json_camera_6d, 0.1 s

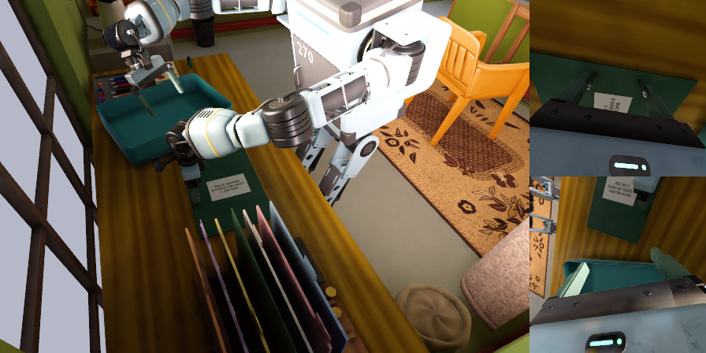R -305 -236 1002, 39 70 59, -61 68 -41, 110. L -223 33 1016, -3 68 73, -30 -71 64, 92. Base. Camera 813, 2 -68 -73
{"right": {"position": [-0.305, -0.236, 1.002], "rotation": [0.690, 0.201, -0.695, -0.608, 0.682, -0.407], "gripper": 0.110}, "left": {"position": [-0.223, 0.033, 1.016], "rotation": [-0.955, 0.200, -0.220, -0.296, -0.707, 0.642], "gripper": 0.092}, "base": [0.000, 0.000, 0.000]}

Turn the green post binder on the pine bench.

{"right": {"position": [-0.305, -0.236, 1.002], "rotation": [0.690, 0.201, -0.695, -0.608, 0.682, -0.407], "gripper": 0.110}, "left": {"position": [-0.223, 0.024, 1.023], "rotation": [-0.982, 0.119, -0.144, -0.185, -0.730, 0.658], "gripper": 0.086}, "base": [0.000, 0.000, 0.000]}
